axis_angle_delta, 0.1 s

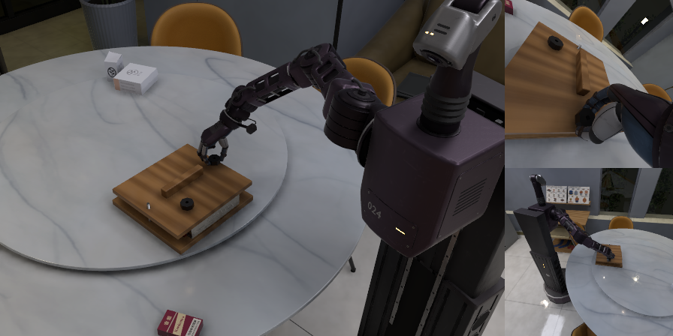R 103 -630 89, 0 1 -100, 96 -28 0, 26, tips 13 19 104, 20 58 105, 4 58 105, -8 33 53, -18 33 48. Base. Camera 690 395 1020, -45 -63 -63, -83 56 2

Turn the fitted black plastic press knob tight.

position: 0.1 -0.1 0.1; rotation: -0.01 0.01 -1.00 21.3; gripper: 1.1; thumb: 0.4 3.8 -1.8; index: -0.3 -2.3 -0.8; middle: 0.0 -2.0 -0.9; ring: 0.0 0.0 -0.1; little: 0.1 0.0 -0.1
base: 0.0 0.0 0.0
